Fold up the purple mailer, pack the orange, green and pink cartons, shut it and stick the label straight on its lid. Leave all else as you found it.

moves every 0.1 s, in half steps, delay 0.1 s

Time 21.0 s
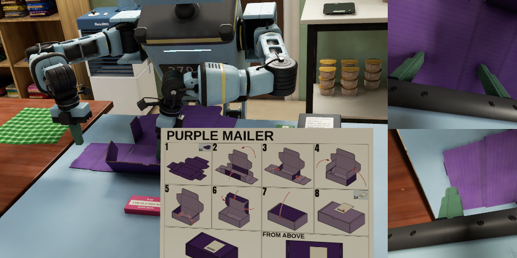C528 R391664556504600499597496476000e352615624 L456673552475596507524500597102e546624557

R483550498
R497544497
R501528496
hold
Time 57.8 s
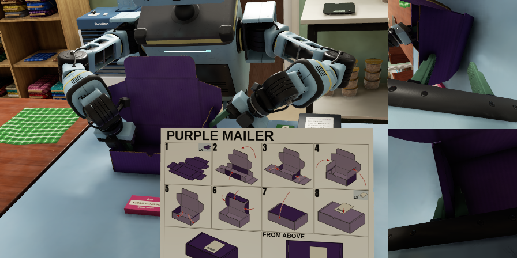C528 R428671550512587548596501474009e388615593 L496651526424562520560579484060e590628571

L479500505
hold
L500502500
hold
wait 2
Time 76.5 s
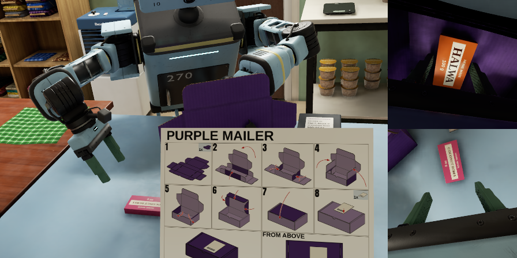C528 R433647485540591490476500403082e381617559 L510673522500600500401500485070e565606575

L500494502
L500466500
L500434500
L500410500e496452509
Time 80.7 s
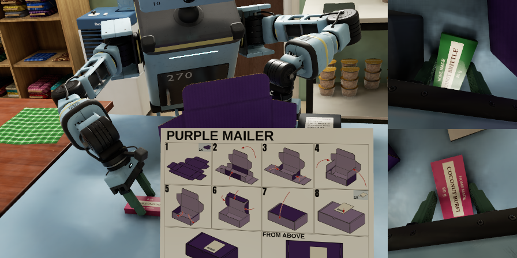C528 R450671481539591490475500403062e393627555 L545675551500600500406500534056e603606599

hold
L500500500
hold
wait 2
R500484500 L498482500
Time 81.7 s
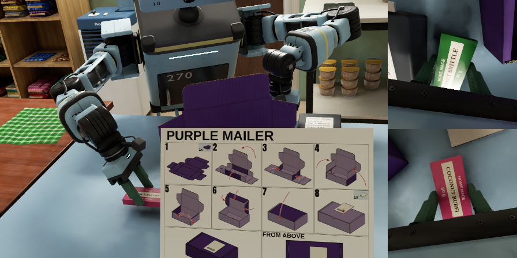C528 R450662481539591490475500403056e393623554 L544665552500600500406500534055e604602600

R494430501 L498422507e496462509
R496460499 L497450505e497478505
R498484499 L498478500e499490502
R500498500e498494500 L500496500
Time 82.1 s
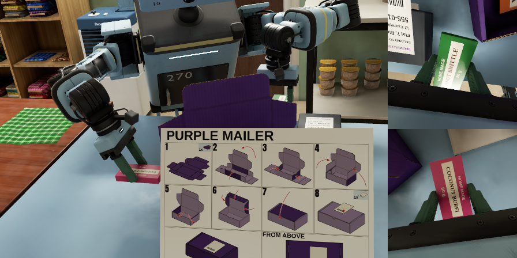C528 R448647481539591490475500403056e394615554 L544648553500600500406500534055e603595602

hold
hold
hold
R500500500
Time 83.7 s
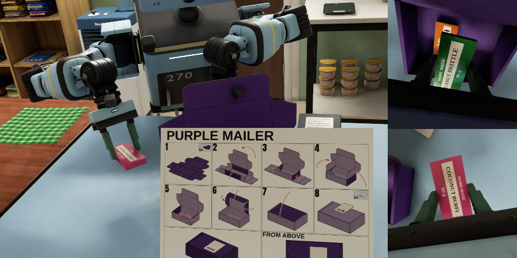C528 R439645502521591464413500450056e369615566 L502647521500600501401500486055e559593577

R504496555500544500500e493486506 L438560477
R504498547500538500500 L464578489
R503498534500528500500 L490584494
R503500518502514500500 L501580498
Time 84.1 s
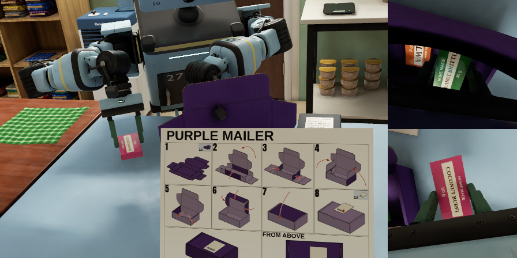C528 R439644512510591460403500476056e367613567 L491658517500600500402500482055e544600573

R501498504502504500500 L502564500
L500544500
L500524500500500500510
L500510502500500500505
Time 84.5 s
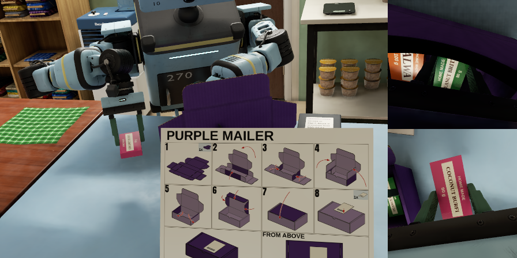C528 R439644514507591460402500482056e367613567 L491673517500600500402500482057e545608572

hold
L502500500500500500503
hold
hold
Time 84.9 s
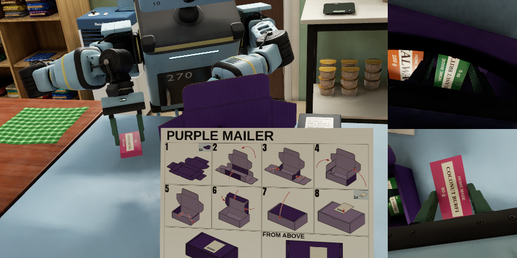C528 R439644514508591460402500482056e367613567 L491674517500600500402500482066e545609572

L500494500
L498466500e497474503
L498432500
L500408502
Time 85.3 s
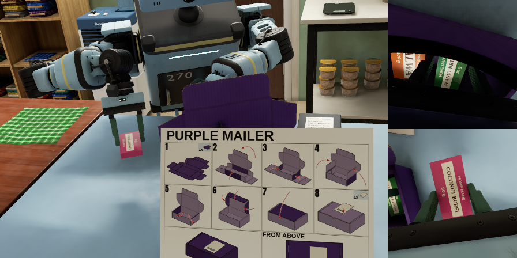C528 R439644514507591460402500482056e367613567 L491671517499600500402499482066e545607572

L505404503
L525418508500500502500
L549438514501500504497e553460513
L575456518500500506500
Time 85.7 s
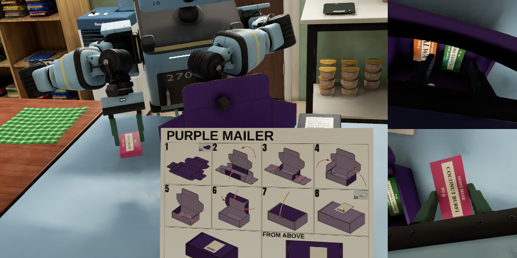C528 R439644514508591460402500482056e367613567 L493652518499600500402499482066e547597574

L590468522498500509500
L595472525498500509500
L595474525500500508500e596490537
L595474525501500510500e591494541
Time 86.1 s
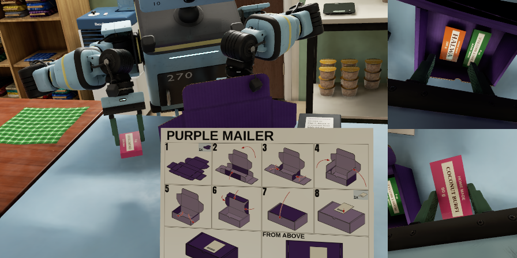C528 R439644514508591460402500482056e367613567 L514642523492600498402492482063e568592579

L593474526499504511494e589496548
L587470517493520512500
L579468509487536516495
L573462502484552517500
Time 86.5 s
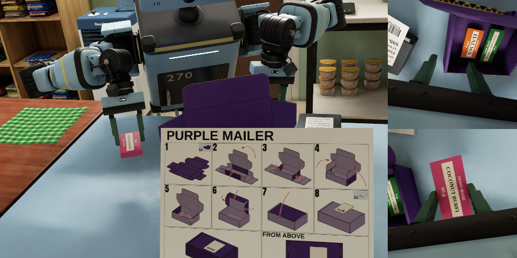C528 R439644514508591460402500482056e367613567 L534636527483598495402483493052e588592590

L567460497480562518496
L565460496478566520500
L563462494476566521500e531516525
L546470484472564520500
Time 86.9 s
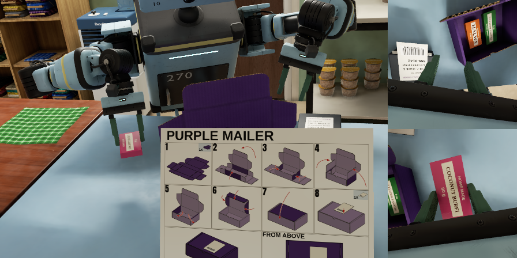C528 R439644514508591460402500482056e367613567 L549627527465593492413471541048e599597598

L524480473468562519497
L505492464463560516500
R500500500 L495496456459558517500
L492496454459558517500
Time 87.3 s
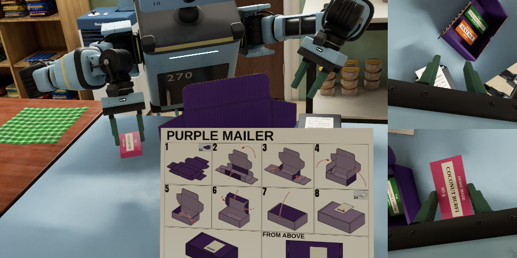C528 R439644514507591460402500482056e367613567 L553623520448585488446478581045e601601598

L493496458459554517500e477518473
L492498469468540512500e480510480
L495498481481526507500
L498498492491512504500
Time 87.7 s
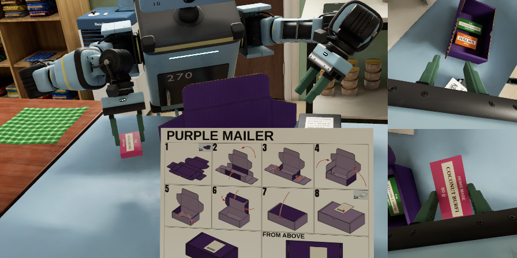C528 R439644514507591460402500482056e367613567 L552623513436576488477497597045e596606592

hold
hold
hold
R543500508
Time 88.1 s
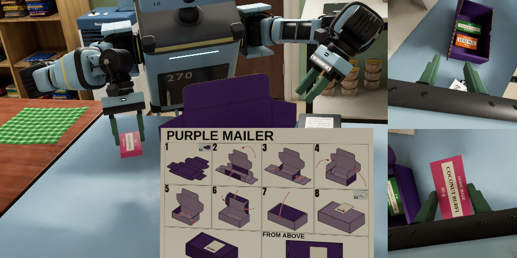C528 R439644514508591460402500482056e367613567 L552623512434574488482500598045e595606591

R588500515
R607500516e579484453 L502502500
R605498516
R603498517
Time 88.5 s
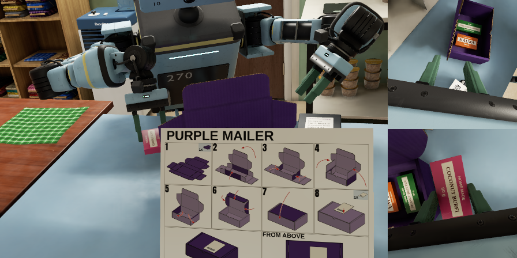C528 R457644517507591460402500482056e379612560 L552623512434574488482500598045e595606591

R603500517
R603500515498500500500
R603500515e596488480
R601504515e595488486
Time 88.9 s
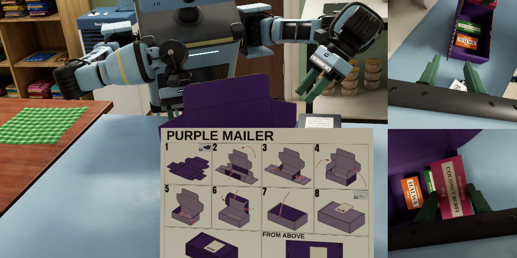C528 R480644521507591460402500483056e399610553 L552623512434574488482500598045e595606591

R597514515
R583540512
R564560506
R534574504
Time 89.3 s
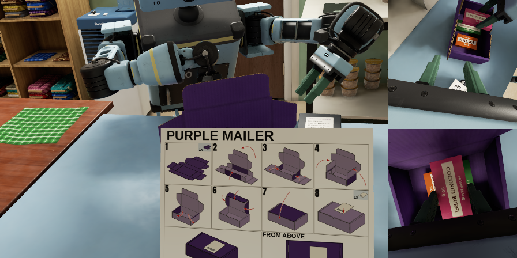C528 R500650523507591460402500483056e418611551 L552623512434574488482500598045e595606591

R511574501e504536499
R500560500e496526499
R498540500500500500510
R498518500500500500505
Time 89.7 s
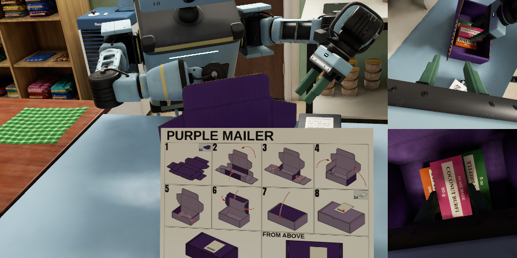C528 R503665524507591460402500483056e422618550 L552623512434574488482500598045e595606591

hold
hold
R500500500500500500507
hold
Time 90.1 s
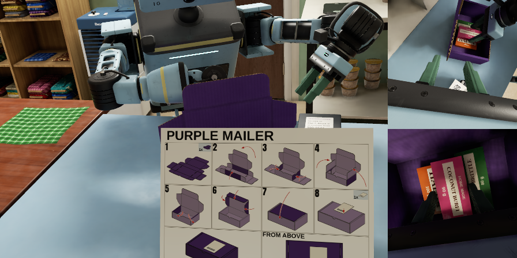C528 R502666524507591460402500483061e422620550 L552623512434574488482500598045e595606591

hold
hold
R500496500
R500466500
R500434500
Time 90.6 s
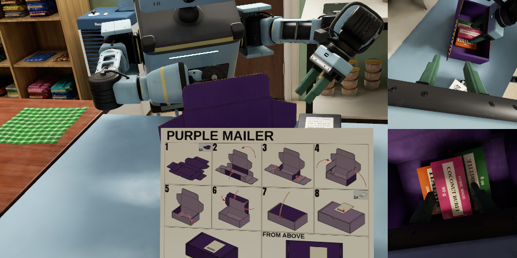C528 R502666524507591460402500483068e422619550 L552623512434574488482500598045e595606591

R496414499502500500500
R484412496508500498497e492450502
R452432490520498497500
R422456485530498496500
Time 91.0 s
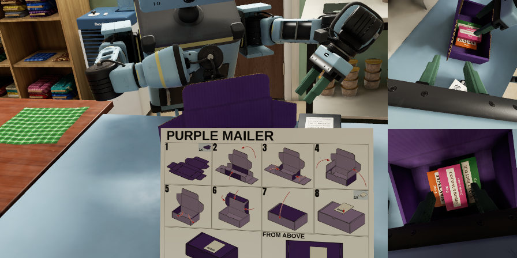C528 R501649523508592462402501482065e421611551 L552623512434574488482500598045e595606591

R408468480536498495500
R408468480538498494496
R409466482538498494500
R411466482533492494495e447484511
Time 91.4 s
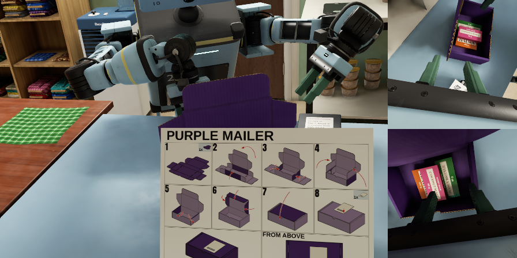C528 R482640519512598486402509482061e407610551 L552623512434574488482500598045e595606591

R420464477515470486500
R434460476495446479495
R440460474487436474500
R442460474485434473496
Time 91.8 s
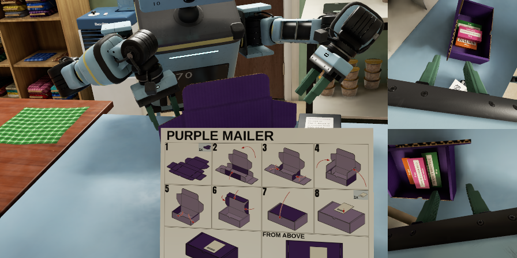C528 R465632514522597502410521462051e394609554 L552623512434574488482500598045e595606591

R440460474485434473500
R446462475483434473500
R476476469476436471500e490502502
R509492463470440471500
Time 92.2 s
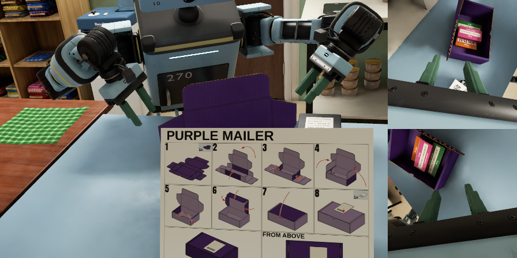C528 R452623509541591506445529422047e386610557 L552623512434574488482500598045e595606591

R523496459467442469500
R525498459467442469497
R523498459465444470500
R522498465468448471500
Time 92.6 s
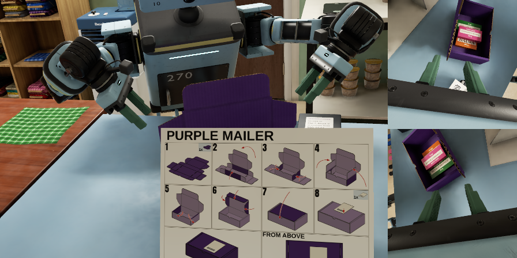C528 R455621500558581508492516402043e390613555 L552623512434574488482500598045e595606591

R513498480481468482500
R504500493
hold
R500500500498500500500
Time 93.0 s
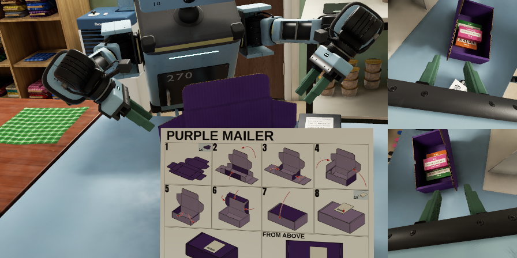C528 R458621495566574512518500402044e396614553 L552623512434574488482500598045e595606591

hold
hold
R525526502500502500497 L477526489500502500497
R548550502500502500491 L456550482500502498489
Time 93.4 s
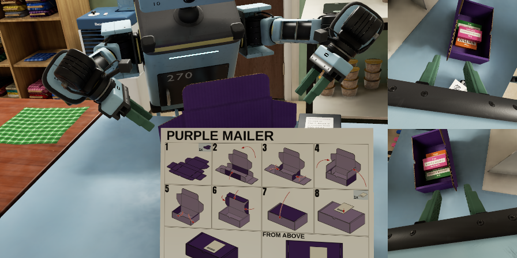C528 R458621495566574512518500402044e396614553 L552623512434574488482500598045e595606591

R548554502 L454554483
R534538504500500500483 L466538490500500500483
R517520504 L481520499
L494506500
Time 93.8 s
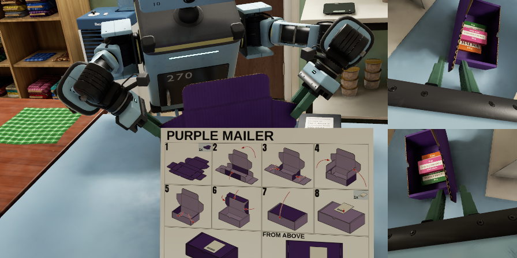C528 R467631496566574511517500401021e398620553 L543633509434575489483500599021e592611589

hold
R500500500500500500483 L500500500500500500483
L500500500
hold
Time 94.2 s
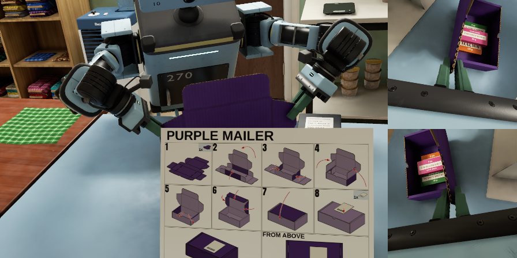C528 R468632496566574511517500401004e398621553 L543633509434574489483500599004e592612588

hold
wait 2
R500500502500504500500e488496503 L500500502498496500500
R498500509496520499500 L498500509496480499500
R499502519493538498500 L496502517492462500500e560504551
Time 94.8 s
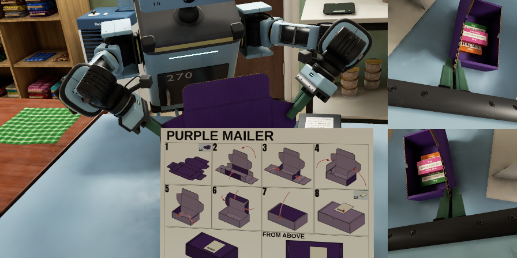C528 R468632496566574511517499401002e397620553 L543633509434574488483500598003e593612589

R500502523496546499500 L493502522494454501500e563496560
R503500520500548500500 L492500518499452502500
R504500516506550500500 L491500513505452503500
R505500513508550500500 L490500511507450502500
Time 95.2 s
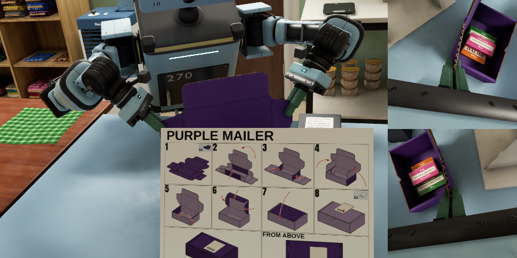C528 R468632500567573486484496401003e383625558 L541634513442573465452504588003e605611600

R508500515504550501500 L489502513502450501500
R509502518498548500500 L487502516496450499500
R510504522494548500500 L486504516494450500500
R510504522493550498500 L484504517492452500500e501476504
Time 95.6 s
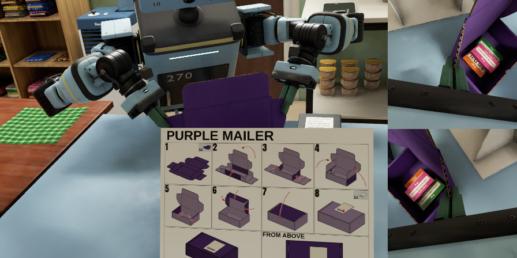C528 R469632504558572463448498415003e378625561 L539634516458573446423503563003e609608605

R513504519493548496500 L481506515492452502500
R513504519493548496500 L481506513490452502500
R515506519490548494500e533496483 L480506511490452502500
R517506516490546494500e540496479 L480506511489452505500
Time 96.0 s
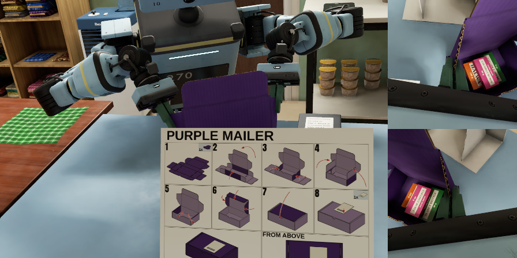C528 R472633509542567439420495440003e379625560 L535634520481568429405505530003e607604604

R518506514492546492500 L480506509489452505500
R518506514491546490500 L477506508487454507500
R516506514489546488500 L479508507485456508500
R517510516485542489500 L480510509483458506500
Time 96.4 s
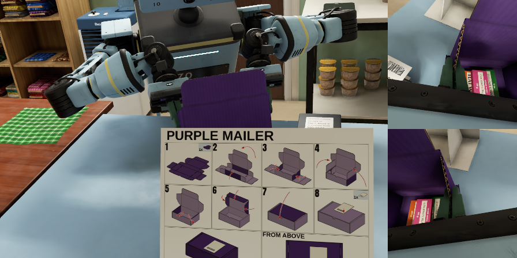C528 R475634512521560423404498473003e390625555 L531636522506560420400502493003e599604595

R511518520473526490500 L483520515471472501500e462512466
R503528526461510491500 L489528523459490494500e479524481
R497534528453496495500 L495534528454504489500e494538491
R494536526454490499500 L496536526455510487500e499542494
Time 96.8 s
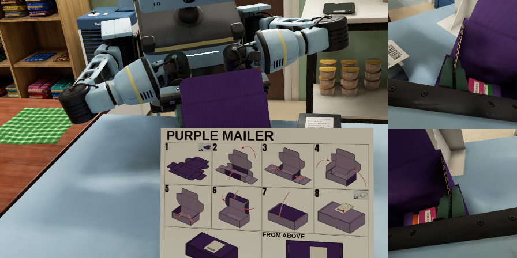C528 R476638516507541409400505494003e398630554 L528640525523541412404495472003e590607588

R495530520463492501500 L497530519464508489500e494534493
R499522513475494500500 L497522513477504491500
R501514506488496501500 L498512507488502495500
hold
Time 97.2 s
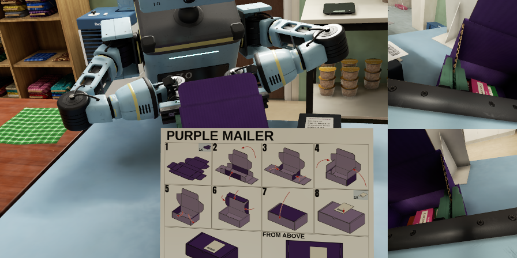C528 R475644521513514402401504488003e393636556 L528646530521514403402495479003e590614586

hold
L498502499501502498500
hold
L498502499501502498517
hold
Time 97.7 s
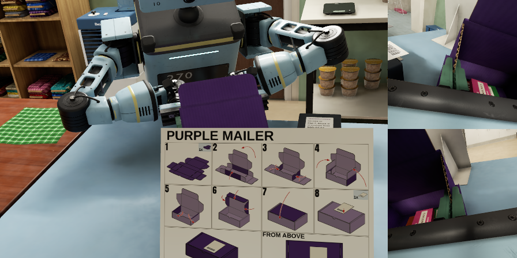C528 R475644521513512402401504487003e393637556 L528646530520512403402495479003e590615586

hold
hold
L500502500502500500504
L500510515510502498500
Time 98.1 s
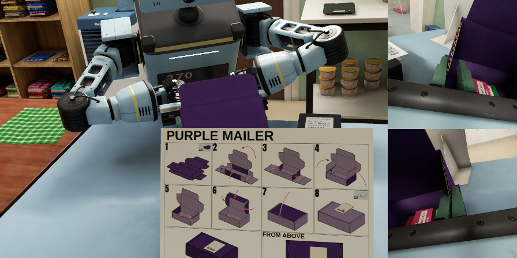C528 R475644521513512402401504487002e393637556 L527646530519512403402496480020e590615586

L498520532522506498500
L498524540535506501500e518488514
L502524541547504505504e519482518
L522514531556506510500e548468543
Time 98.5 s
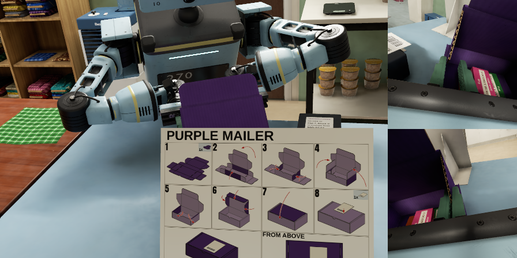C528 R475644521514512402401504487002e393637556 L527650536516528405402499483024e592614588

L545498522562510515508
L551478514563516513500e572472581
L546460511562522507510e551494563
L539442509561530497500e527496534
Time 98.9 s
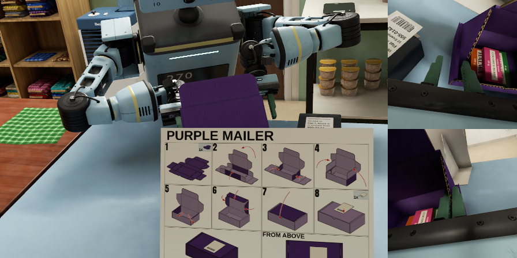C528 R475644521514512402401504487002e393637556 L533650541508562422401498488036e605607601

L535426510559540489510e501480506
L522414505549552490500
L506416500539560492508
L497420495528568495500
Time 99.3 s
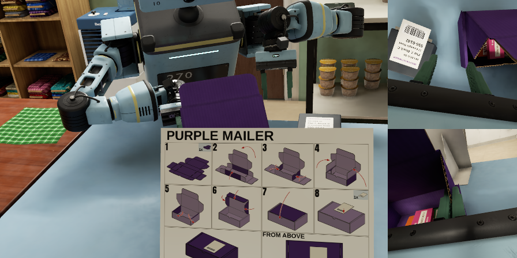C528 R476644521514512402401504487002e393637556 L541636543495589455401501514056e608604605

L491426490520572499500
L492446492513554501500
L495470495507530502500
L500490498502512501500
